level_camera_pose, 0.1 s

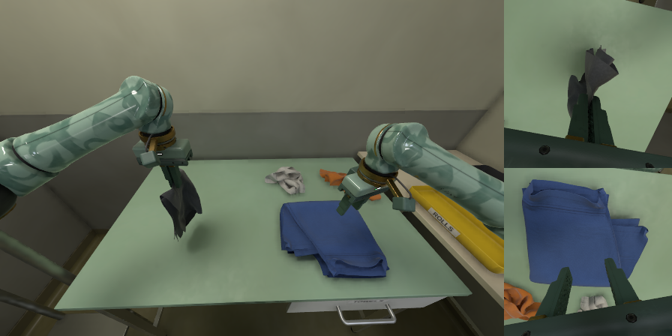R 266 368 296, -3 100 8, -94 0 -34, 44. L -205 308 331, -2 100 0, -100 -2 1, 3. Base. Head 0 38. Camera 1388, 0 62 79, 100 0 0
R567592324497600508406500466044 L449577333498600500400498501003 B500500500 E500500

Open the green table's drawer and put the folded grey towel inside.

L449577333498600500400498501005 B499503466
